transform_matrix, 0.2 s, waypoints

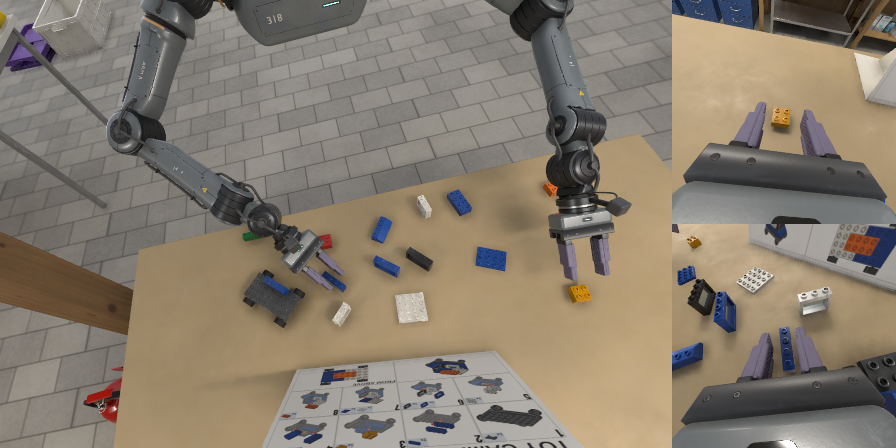R 616 -77 32, 61 56 -56, 67 -74 -1, 34. L 731 436 70, 84 -4 -55, -5 -100 0, 50. Camera 899 2 785, -49 -5 -87, 17 97 -15
right matrix: 0.417 0.671 0.613 0.616 0.371 -0.741 0.560 -0.077 0.830 -0.006 -0.558 0.032; gripper: 0.034
left matrix: 0.544 -0.052 0.837 0.731 -0.028 -0.999 -0.043 0.436 0.838 0.000 -0.545 0.070; gripper: 0.050

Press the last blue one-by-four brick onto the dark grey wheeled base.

right matrix: 0.412 0.672 0.616 0.618 0.375 -0.741 0.557 -0.077 0.830 0.001 -0.557 0.025
left matrix: 0.545 -0.052 0.837 0.731 -0.028 -0.999 -0.044 0.435 0.838 0.001 -0.545 0.069
